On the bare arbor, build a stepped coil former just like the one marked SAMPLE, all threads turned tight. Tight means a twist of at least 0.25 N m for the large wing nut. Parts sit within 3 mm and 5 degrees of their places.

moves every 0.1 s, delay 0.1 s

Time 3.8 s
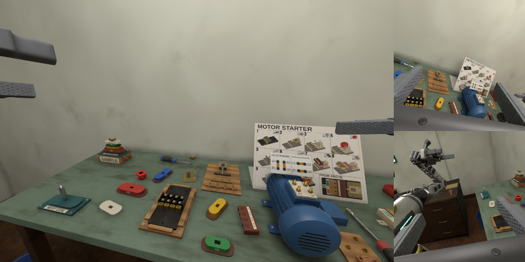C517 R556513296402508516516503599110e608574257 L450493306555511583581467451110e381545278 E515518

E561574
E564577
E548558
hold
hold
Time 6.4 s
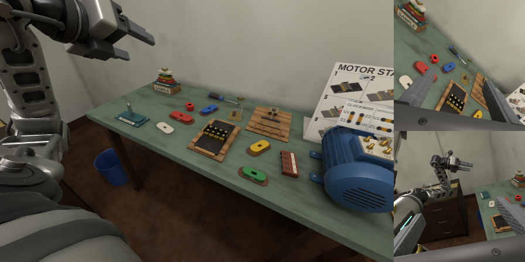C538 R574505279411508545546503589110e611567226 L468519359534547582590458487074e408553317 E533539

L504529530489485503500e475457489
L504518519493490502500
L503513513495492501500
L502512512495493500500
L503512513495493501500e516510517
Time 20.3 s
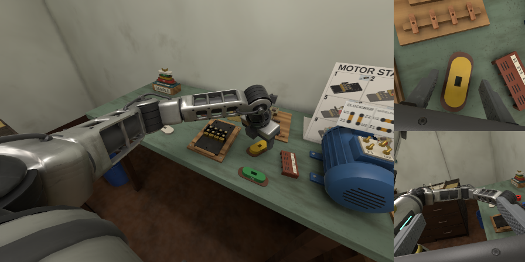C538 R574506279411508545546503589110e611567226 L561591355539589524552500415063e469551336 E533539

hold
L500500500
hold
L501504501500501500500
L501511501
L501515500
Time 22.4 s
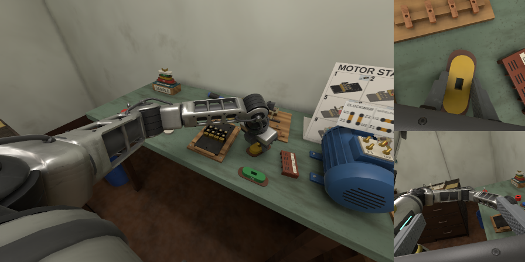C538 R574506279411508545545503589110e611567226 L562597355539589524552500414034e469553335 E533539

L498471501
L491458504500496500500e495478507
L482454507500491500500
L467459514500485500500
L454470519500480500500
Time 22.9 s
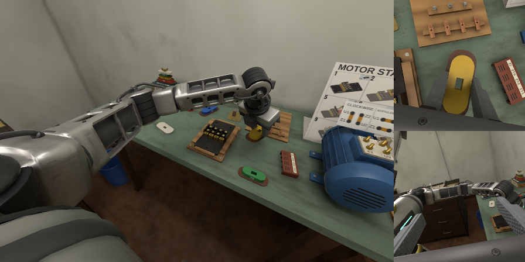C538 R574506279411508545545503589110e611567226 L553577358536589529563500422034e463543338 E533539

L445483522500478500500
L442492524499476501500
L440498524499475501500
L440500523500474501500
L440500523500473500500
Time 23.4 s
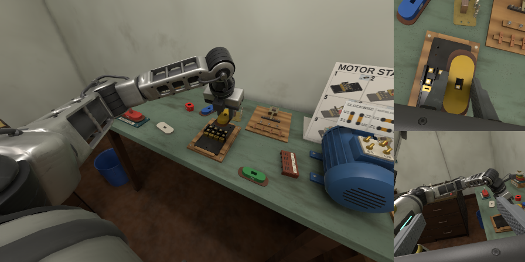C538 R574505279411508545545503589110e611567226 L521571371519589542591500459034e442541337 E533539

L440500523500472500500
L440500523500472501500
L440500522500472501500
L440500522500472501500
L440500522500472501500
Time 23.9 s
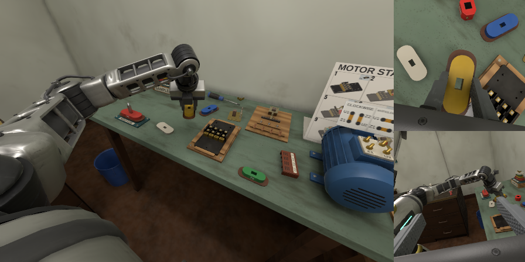C538 R574505279411508545545503589110e611567226 L491571382497589546600500506034e428540333 E533539

L440500521500472500500
L440500521500473500500e482493491
L440499521500474501500
L441499520500474501500
L441500520500475500500
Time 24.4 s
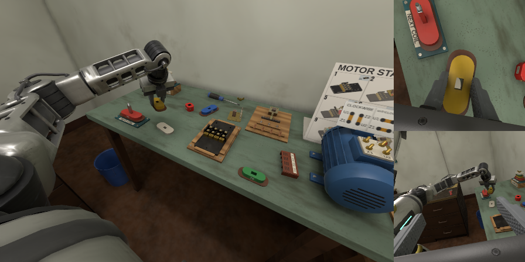C538 R574506279411508545546503589110e611567226 L454571395473589536580500560034e417537328 E533539

L441501520501477500500
L445501518501480501500
L450502517500483501500
L463505513500488500500
L476508509501493500500
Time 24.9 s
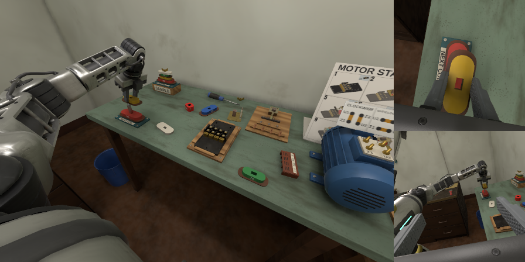C538 R574506279411508545546503589110e611567226 L425573405462589524553500584034e416536327 E533539

L489505505501497501500
L498502502500499500500
L501500500500500500500
hold
hold
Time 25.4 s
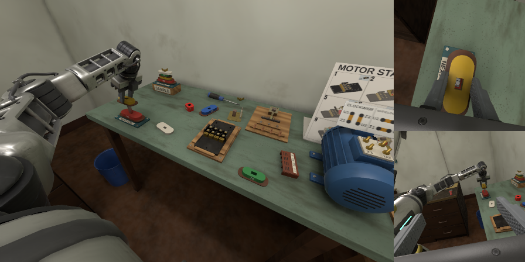C538 R574506279411508545546503589110e611567226 L422574406460589523551500586034e416536328 E533539

L501501500
L501502500
L501506500
L500509500
L500510500
L500510500
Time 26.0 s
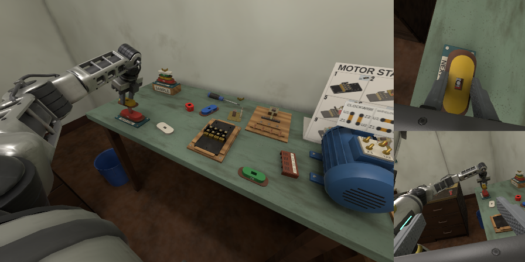C538 R574506279411508545545503589110e611567226 L422577406460589523551500586034e416537327 E533539

L500510500
L500510500
L500510500
L500510500
L500510500
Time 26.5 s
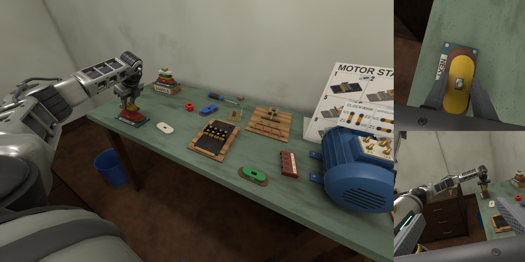C538 R574506279411508545546503589110e611567226 L422583406460589523551500586034e416539327 E533539

L500510500
L500510500
L500509500
L500507500
L500505500
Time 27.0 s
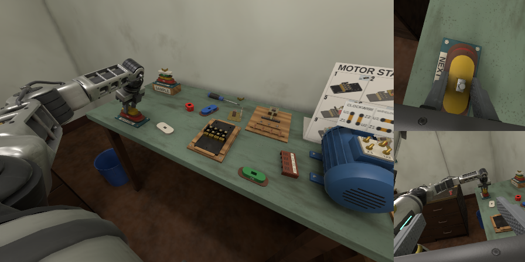C538 R574506279411508545546503589110e611567226 L422589406460589523551500586034e416541327 E533539

hold
hold
L500502500500500500529
hold
L500501500
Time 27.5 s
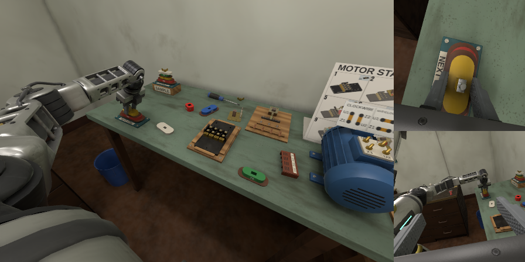C538 R574506279411508545546503589110e611567226 L423590406461589524551500586057e416541327 E533539

hold
hold
hold
L501486500
L504473497
L517468488499503500500
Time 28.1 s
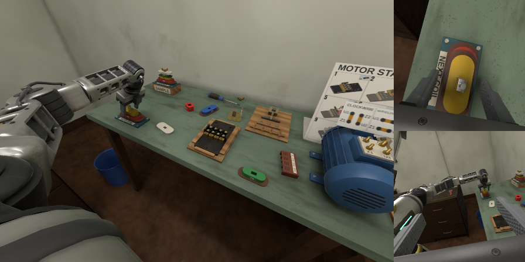C538 R574506279411508545545503589110e611567226 L423587406461589524551500586063e416540327 E533539

L531471479499507500500
L542480473500512500500
L549491468499515499535
L552499466499517499500e495496497
L552503466499519499500e500499500
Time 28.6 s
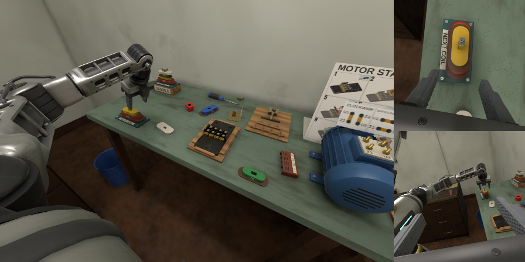C538 R574506279411508545545503589110e611567226 L444574392467589530567500574086e412537325 E533539

L552504466498520499500e503503502
L553505466498521499500
L554504466498521499500
L553503465498521499500
L553503465498522499500
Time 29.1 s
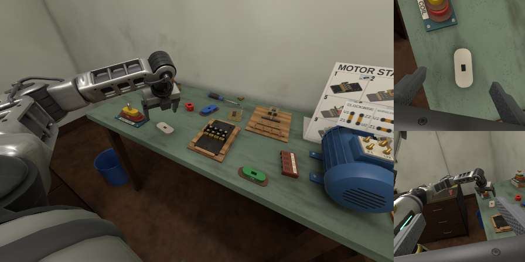C538 R574506279411508545545503589110e611567226 L473576373481590539590500543098e417539328 E533539

L553504466498522499500
L553504466499522500500
L552504465499522500500
L552503465498522500500e536506512
L552503466498521499500e538503511
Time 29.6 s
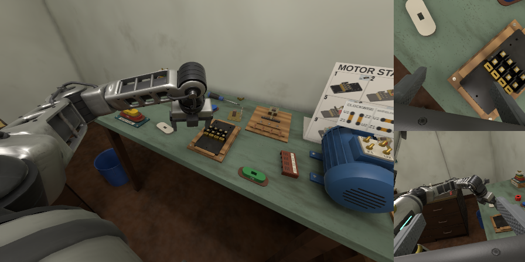C538 R574506279411508545545503589110e611567226 L502578354499591541600501501098e435544335 E533539

L553503465499520499500e541497510
L552503464499520500500e544495508
L551504465498519500500e546499504
L550508466498517500500e547504500
L547514468499515500500
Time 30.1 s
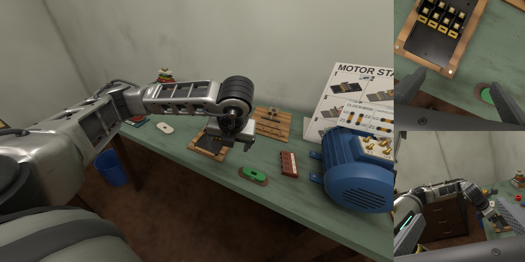C538 R574506279411508545545503589110e611567226 L531580334514592536593500464098e460543338 E533539

L540520472499513500500
L524524483500508500500
L510523493500503499500
L502515498
hold
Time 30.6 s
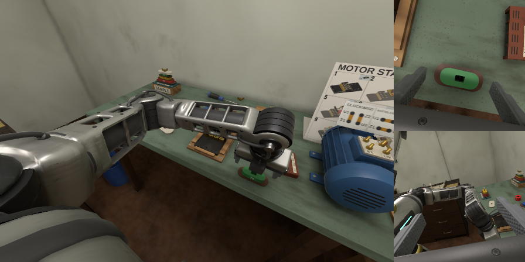C538 R574506279411508545545503589110e611567226 L546591324519593533586500449098e471549336 E533539

hold
hold
hold
L501507501
L502515501500501500500
L501515501
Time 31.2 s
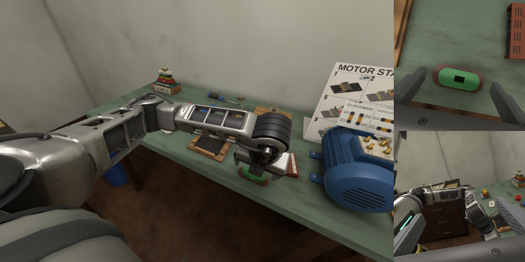C538 R574506279411508545546503589110e611567226 L546594324519593533586500449098e470551336 E533539

L500510501
L500505500
L500502500
hold
L500500500500500500460
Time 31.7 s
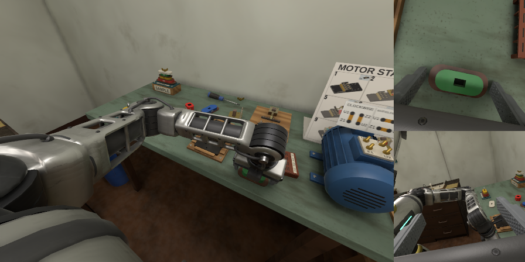C538 R574506279411508545546503589110e611567226 L547598324520593533586500449098e470552335 E533539

L500500500500500500460
L500500500500500500460
L500500500500500500490
L500500500500500500490
L500500500500500500490
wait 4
L500487500
L499473501
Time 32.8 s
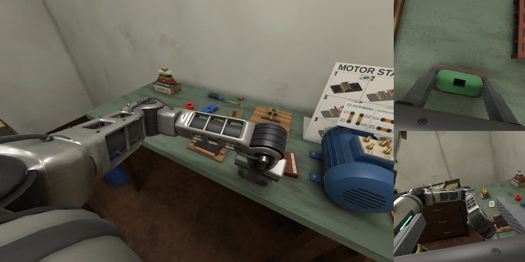C538 R574506279411508545545503589110e611567226 L546597324519593532586500449069e470551335 E533539

L495461504
L487455508
L475460516
L463469525
L456481530
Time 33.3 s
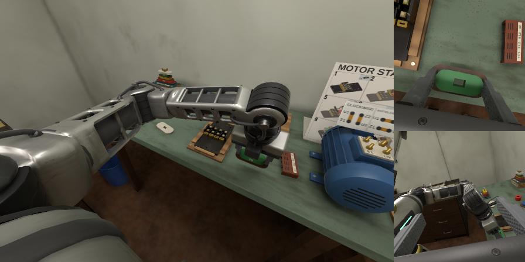C538 R574506279411508545545503589110e611567226 L538576330520592533586500449069e459541339 E533539

L453490531
L452497532
L452499532
L452500532
L452500532
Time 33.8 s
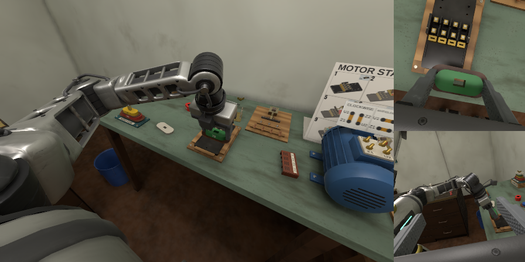C538 R574506279411508545545503589110e611567226 L514572346520593532586500449069e434539336 E533539

L451500532
L451500533
L452500533
L452500532
L452499532
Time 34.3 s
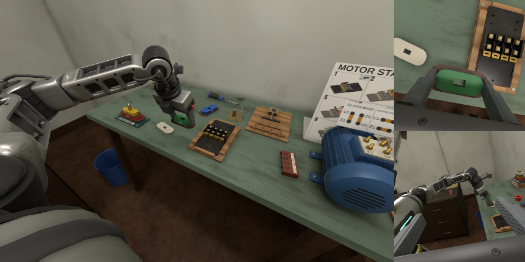C538 R574506279411508545545503589110e611567226 L485572366519593532586500449069e407534321 E533539

L452499532
L452500532
L452500532
L451499532
L451499532501499499500
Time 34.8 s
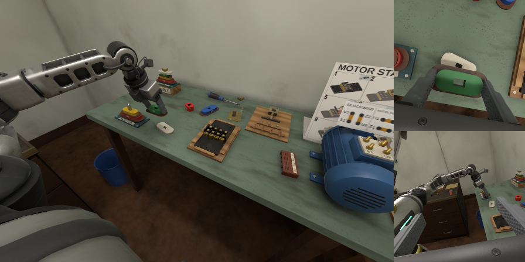C538 R574506279411508545546503589110e611567226 L460572382519593532586500449069e400532313 E533539

L452500533
L453501532
L455502530
L459503527
L470505520e508502510
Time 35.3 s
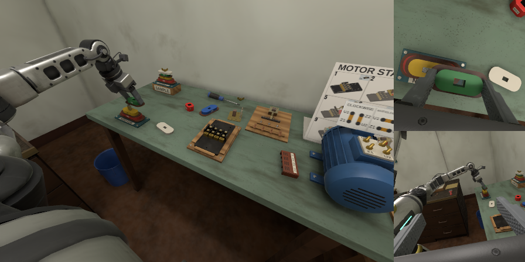C538 R574506279411508545546503589110e611567226 L433572399520592533586499449069e400532314 E533539

L482508513e506501508
L491506507e504501505
Le501500502
hold
hold
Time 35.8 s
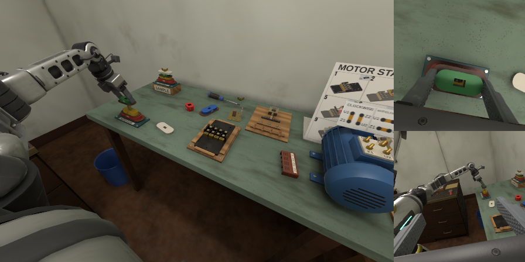C538 R574506279411508545546503589110e611567226 L424575406520592533586500449069e403533317 E533539

L501501500499501500500
L501502500
L501505500
L500509500
L500511500
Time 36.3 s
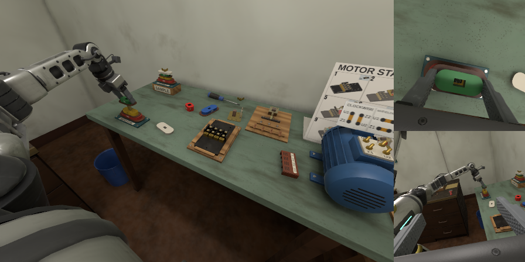C538 R574506279411508545545503589110e611567226 L424577406520593532586499449069e403533317 E533539

L500511500
L500510500
L500510499
L500510500
L500510500
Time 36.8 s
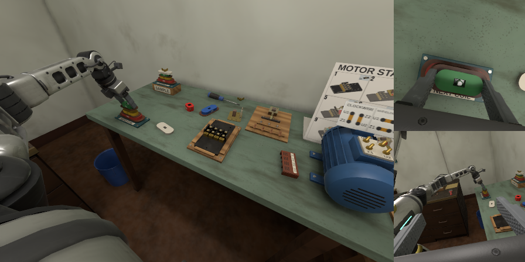C538 R574506279411508545545503589110e611567226 L424583406520593532586499449069e403534317 E533539

L500508500
L500505500
hold
hold
L500501500
L500501500499500500529
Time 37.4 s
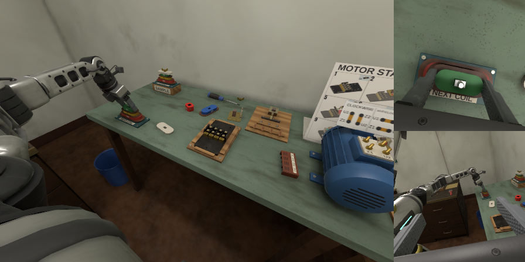C538 R574506279411508545545503589110e611567226 L424585406520593532586500449069e403534317 E533539

hold
hold
hold
hold
hold
L500487500
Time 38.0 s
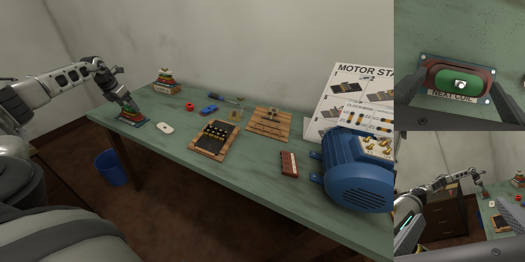C538 R574506279411508545545503589110e611567226 L424586406520593531586499449098e403534317 E533539

L503473498500498500500
L515467493501489500500
L526469488501478500500
L533478485500472500500
L537488483500469500472
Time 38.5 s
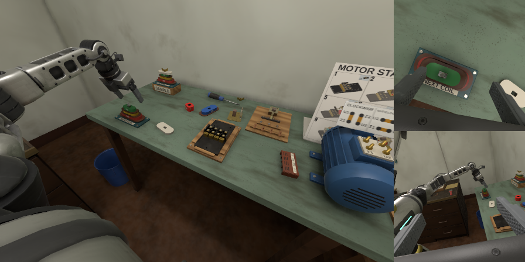C538 R574506279411508545545503589110e611567226 L434571401510593537597500475098e401532315 E533539

L537495483500467500500
L536498483501467500500
L535502482501468500500
L535507482500467500500
L535515482500467500500e528505522
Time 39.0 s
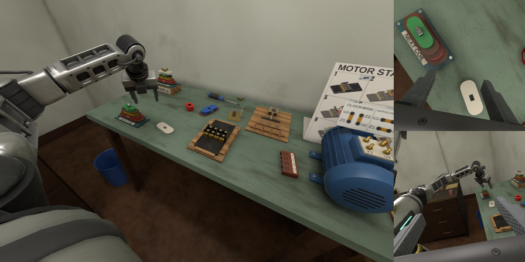C538 R574506279411508545545503589110e611567226 L454570391486592537593500536070e410535323 E533539

L533523482500469501500e528508519
L524533486500473501500
L515543491500480500500
L507539496500489500500
L502529498
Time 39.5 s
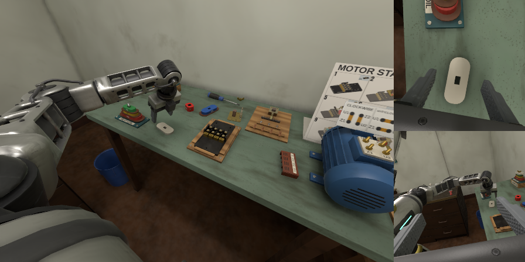C538 R574506279411508545546503589110e611567226 L466589385471591528570500571070e421542330 E533539

L500515499
hold
hold
hold
hold
L500507502
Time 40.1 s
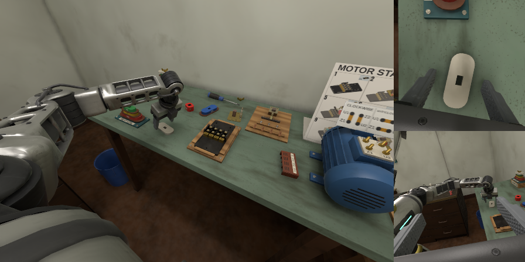C538 R574506279411508545546503589110e611567226 L466593385471591528570500572070e421543330 E533539

L501515502
L501515501
L500511500
hold
hold
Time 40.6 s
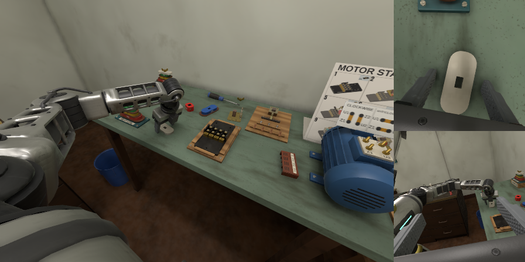C538 R574506279411508545546503589110e611567226 L466599385471591528570500571070e422545330 E533539

L500500500
L500500500500500500460
L500500500500500500460
L500500500500500500460
L500500500500500500490
L500500500500500500490
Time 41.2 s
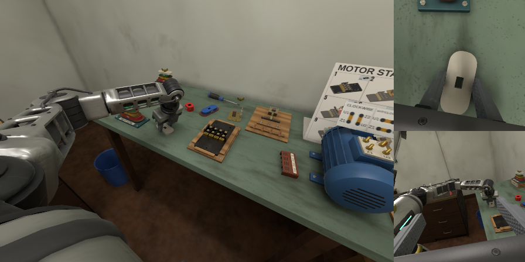C538 R574506279411508545545503589110e611567226 L466599385471591528570500571041e422545330 E533539

L500500500500500500490
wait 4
L500486500
L499471501
L492458504500499500500
L484452508500496500500
L469458514500494500500
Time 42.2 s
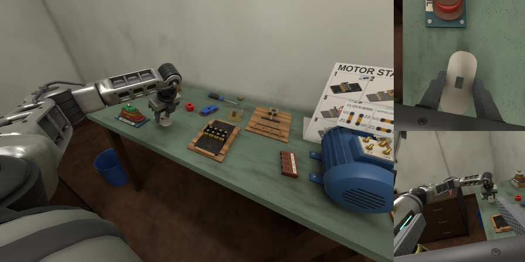C538 R574506279411508545545503589110e611567226 L462582387470591528568500573041e421540330 E533539

L455470521500492500500
L448484525500491500500
L446493526500491501500
L447499525501492501500
L451502523501493500500
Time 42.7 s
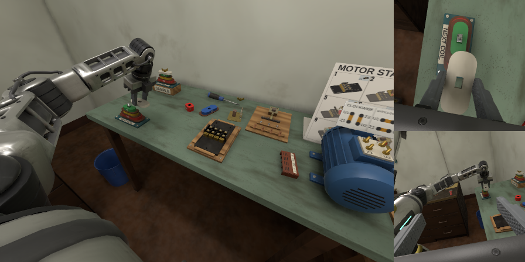C538 R574506279411508545546503589110e611567226 L435573400466591522555501583041e416536328 E533539

L462506518501495500500
L476508513
L489506507500499501500
hold
hold
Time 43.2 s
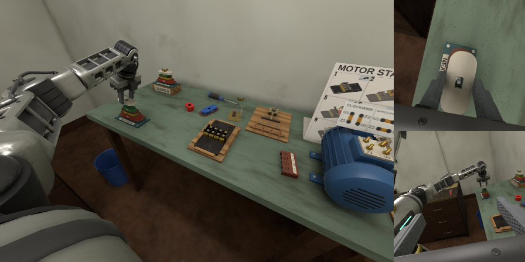C538 R574506279411508545546503589110e611567226 L423576406465591520551501586041e417536328 E533539

hold
L500501500
L500503500
L500505500
L501507500
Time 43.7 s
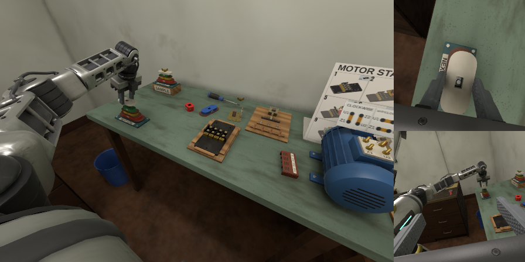C538 R574506279411508545546503589110e611567226 L423577406465591520551501586041e417536328 E533539

L501507500
L500507500
L500508499
L500508499
L500506500
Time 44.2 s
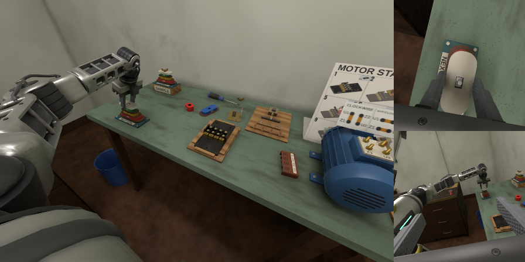C538 R574506279411508545545503589110e611567226 L423581406465591520551500586041e416537328 E533539

L500504500
L500503500
L500502500
hold
hold
L500500500
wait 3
L500501500500500500529
hold
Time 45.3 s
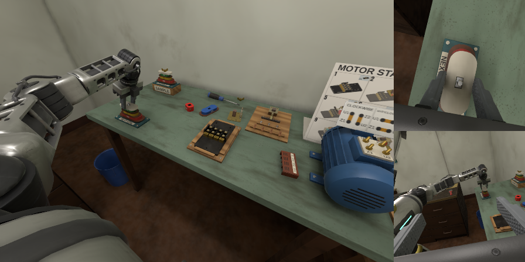C538 R574506279411508545545503589110e611567226 L423582406465591520551501586042e416538328 E533539

hold
L500501500
hold
hold
L501488495
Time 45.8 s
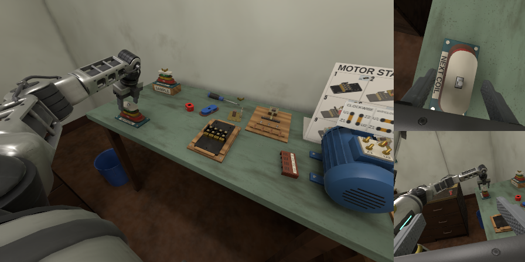C538 R574506279411508545546503589110e611567226 L423582406465591520551501586070e416538328 E533539

L502476488
L506473472
L509476457
L511479447
L512482443
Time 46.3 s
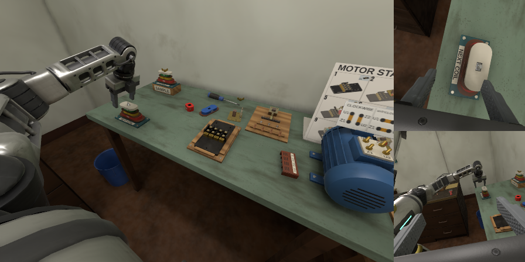C538 R574506279411508545545503589110e611567226 L427569388465591521551500586070e405533319 E533539

L513484442
L513485442
L512486445
L510488449
L509491459
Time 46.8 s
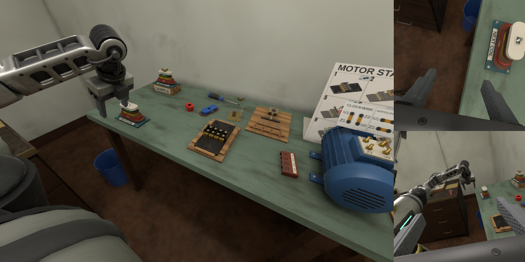C538 R574506279411508545545503589110e611567226 L433561357465591521551500586070e394528307 E533539

Re500500500 L507493471e495492492
L504496485499500500500e498492495
hold
hold
hold
